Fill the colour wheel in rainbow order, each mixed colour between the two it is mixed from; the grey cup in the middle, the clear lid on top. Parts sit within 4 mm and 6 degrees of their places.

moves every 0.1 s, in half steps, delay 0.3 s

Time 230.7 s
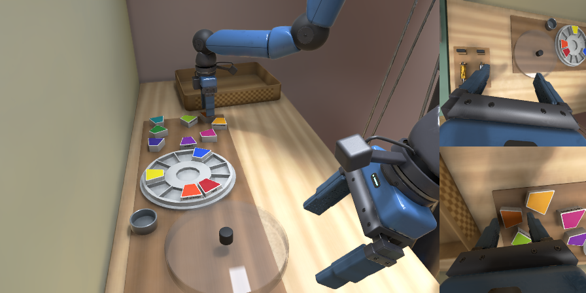C532 R485625501500600500525500403059e556553466 L528585318448584516505484599094e621557354

R500520500
R500514500
R500508500500500500481
hold
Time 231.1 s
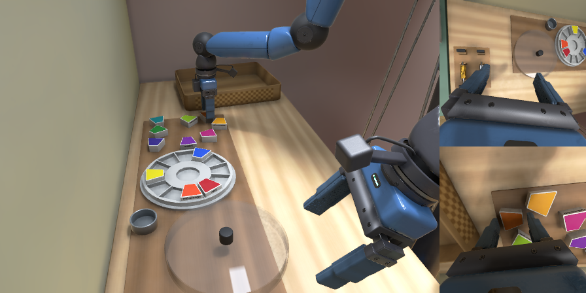C532 R485628501500600500525500403059e555553467 L528585318448584516505484599094e621557354

hold
hold
hold
hold
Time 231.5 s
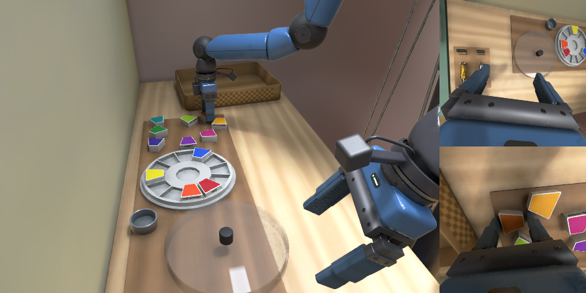C532 R485630501500600500525500403059e555553467 L528585318448584516505484599094e621557354

R500498500
R500486500
R500472500
R500462500
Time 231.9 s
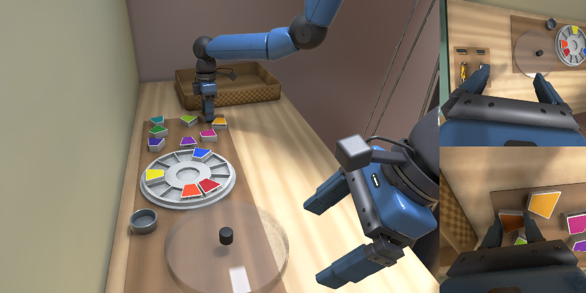C532 R485630501500600500525500403045e555553467 L528585318448584516505484599094e621557354

R499456496500496500500
R498454480500486500500
R495460463500474500500
R491474438498458499500
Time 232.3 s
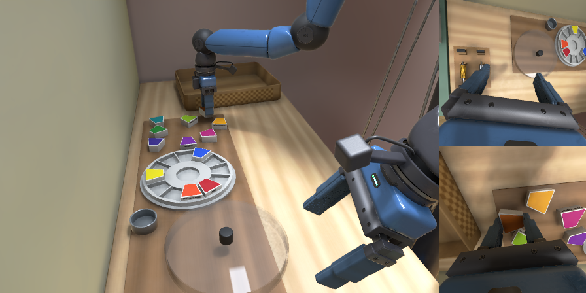C532 R484622501500600500526500403045e556553466 L528585318448584516505484599094e621557354

R489488418498442499500
R488496408500434500500
R485498405500434500500
R485498405500434500500
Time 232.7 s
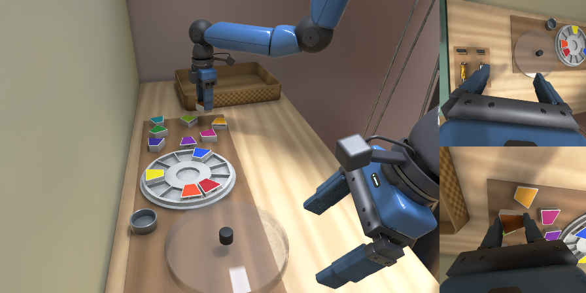C532 R483616488500600500554500416045e558554462 L528585318448584516505484599094e621557354

R487500405500432500500
R487500403498432499500
R485500403498432499500
R485498405498432499500
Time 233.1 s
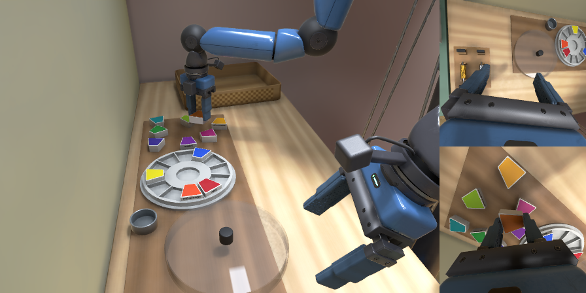C532 R479616467500600501589500454045e559554457 L528585318448584516505484599094e621557354

R485498405497434501500
R485500403499434502500
R485500403500432500500
R485498405498432499500
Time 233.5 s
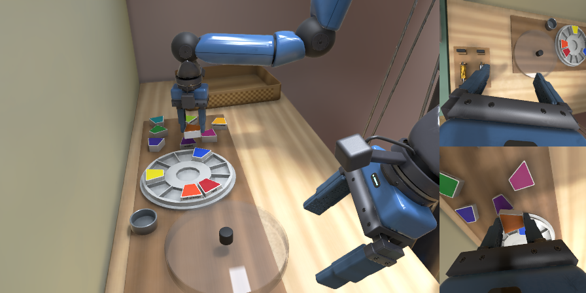C532 R476616445500600500600500505045e555554453 L528585318448584516505484599094e621557354

R487498405498434499500
R487500405500434500500
R485502405499432502500
R486506407497434501500
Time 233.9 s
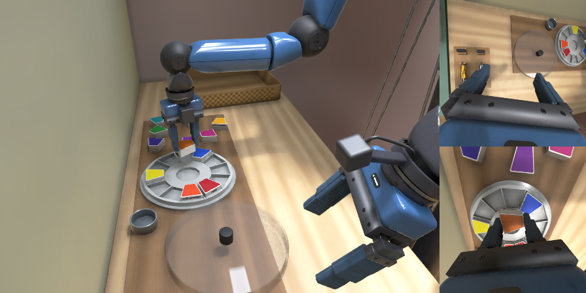C532 R473616424501600500584499554045e549551446 L528585318448584516505484599094e621557354

R488512414498438499500
R491516432500452500500
R494516454499468502500
R497512476497484501500
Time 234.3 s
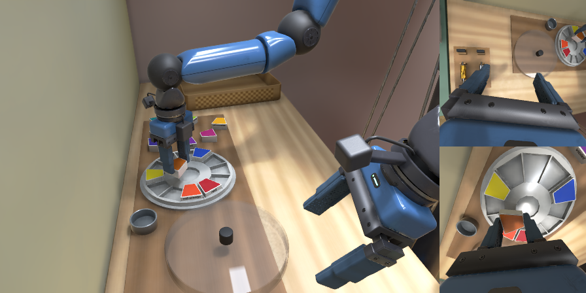C532 R469618403500600500547500588045e541546437 L528585318448584516505484599094e621557354

R498508493498494499500
R500504500
hold
hold
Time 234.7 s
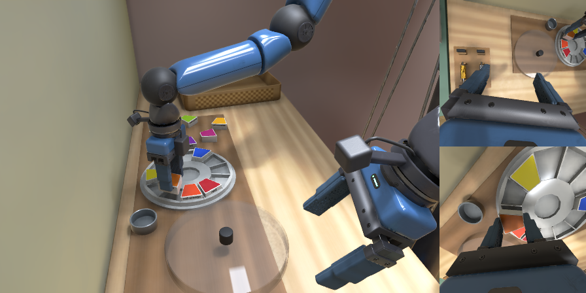C532 R468621397500600500533500595045e537543433 L528585318448584516505484599094e621557354

hold
hold
R499504502
R499510504
R499516502
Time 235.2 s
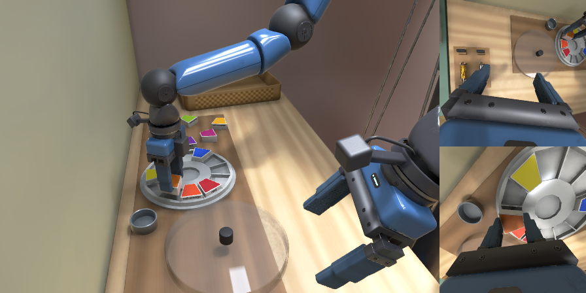C532 R468621397500600500533500595045e537543433 L528585318448584516505484599094e621557354

R500520500
R502520501
R502518501
R500512500
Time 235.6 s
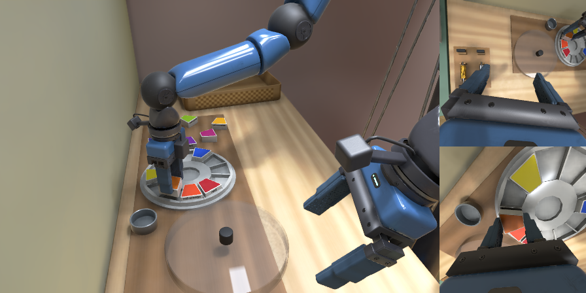C532 R468624397500600500533500594045e536542432 L528585318448584516505484599094e621557354

R500506500
R500504500
hold
R500500500
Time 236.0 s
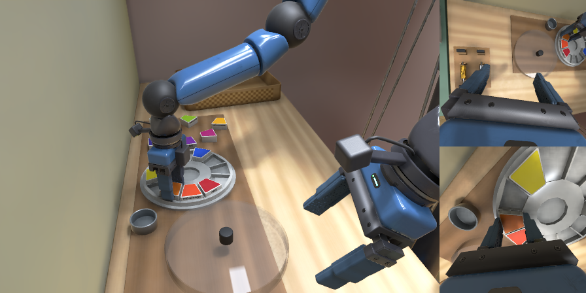C532 R468628397500600500533500594045e535542432 L528585318448584516505484599094e621557354

hold
R500500500500502500514
hold
hold
hold
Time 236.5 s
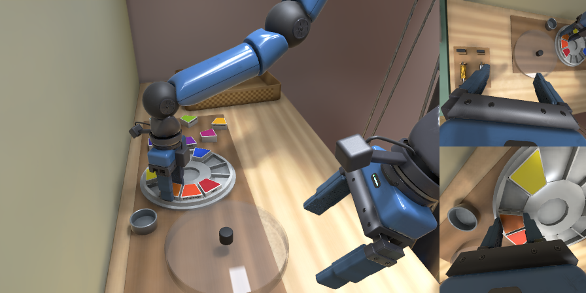C532 R468628397500600500533500594045e535542432 L528585318448584516505484599094e621557354

hold
hold
R500498500
R500488500
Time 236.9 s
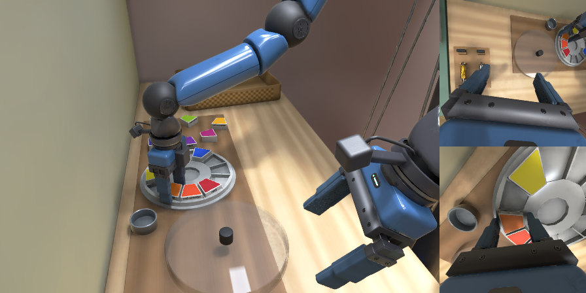C532 R468628397500600500534500594059e535542432 L528585318448584516505484599094e621557354

R501476503
R505464512499508502500
R507460523497520501503
R513460544495542503500
R518464567494560504500
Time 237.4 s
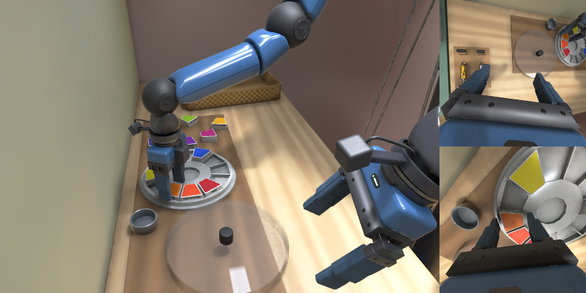C532 R468624397500600500534500594059e537544434 L528585318448584516505484599094e621557354

R522478581492570506500
R525490586490576505500
R524496588490580505500
R522500587490580505500
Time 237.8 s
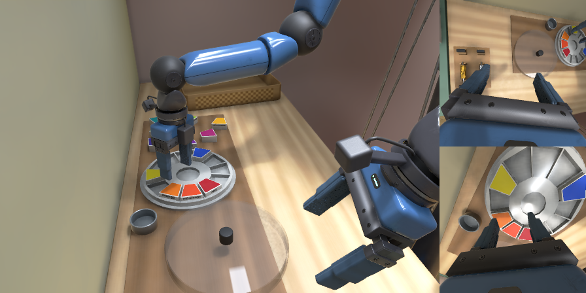C532 R471616409496600496565506576062e549551443 L528585318448584516505484599094e621557354

R524502588487578506500
R524500588487578506500
R525500586488578505500
R525500586488578505500
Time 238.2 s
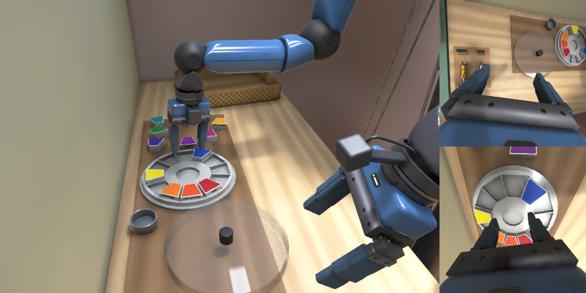C532 R477615428488599492596514525062e563555452 L528585318448584516505484599094e621557354

R523500585485578506500
R523500585485576508500
R522500587485576508500
R522502587485576508500
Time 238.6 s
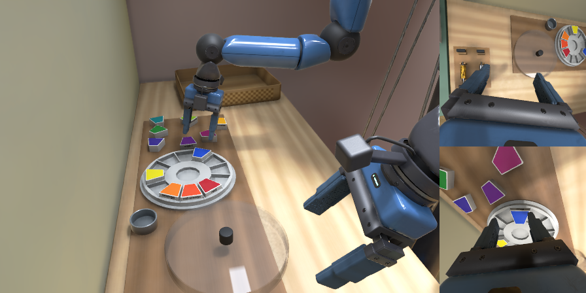C532 R482615447479597492592517465062e576557455 L528585318448584516505484599094e621557354

R523504585485576508500
R525508586482574509500
R523516585482574509500
R521524578484570510500
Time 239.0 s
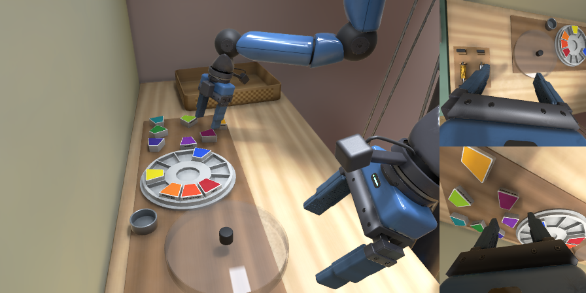C532 R487616466469595495555514418062e585557454 L528585318448584516505484599094e621557354

R517528562487554508500
R513526544492538506500
R505520525495520503500
R501512509499508502500
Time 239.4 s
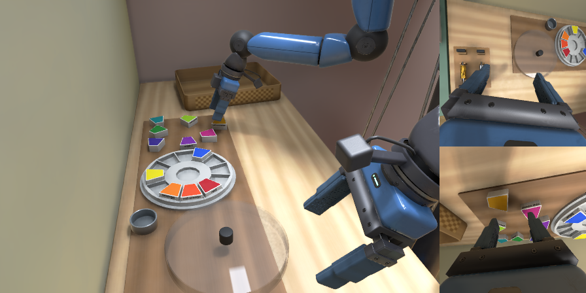C532 R493620484461592502504503400062e588556451 L528585318448584516505484599094e621557354

R499504502
hold
hold
R500508500
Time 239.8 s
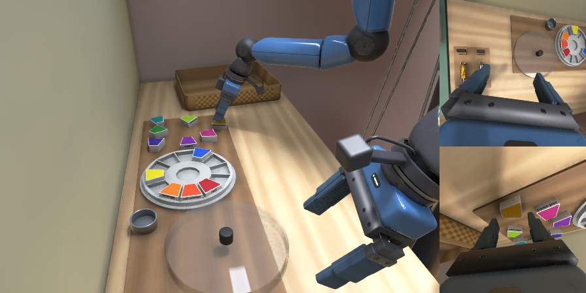C532 R494623489459591504490500401062e588556451 L528585318448584516505484599094e621557354

R499516502
R499520502
R499518502500498500500
R500514500
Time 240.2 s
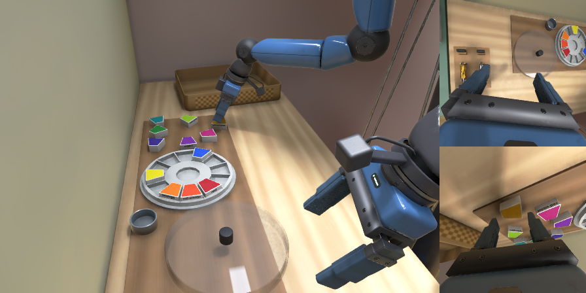C532 R494625489459591504490500401062e587556451 L528585318448584516505484599094e621557354

R500508500500500500479
hold
hold
R500500500
